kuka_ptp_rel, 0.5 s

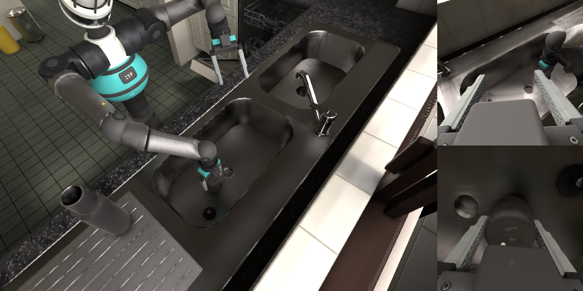R joints 83 4 -118 49 -75 64 -138, 508 -31 46, 0 0 -100, 0 -100 0, 73. L joints -20 89 33 132 84 -42 16, 426 209 366, 73 -46 -51, -53 -85 1, 80. Torso joints 222. Camera 824 -257 880, -41 37 -83, 74 67 -7

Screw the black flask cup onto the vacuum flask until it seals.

R: PTP_REL {A1 13.19, A2 6.42, A3 3.41, A4 12.66, A5 3.10, A6 8.72, A7 4.41}
R: GRIP(63.3)
L: PTP_REL {A1 2.90, A2 -5.54, A3 -15.10, A4 -7.71, A5 34.51, A6 16.57, A7 -50.45}
SET_torso({t1 1.2})
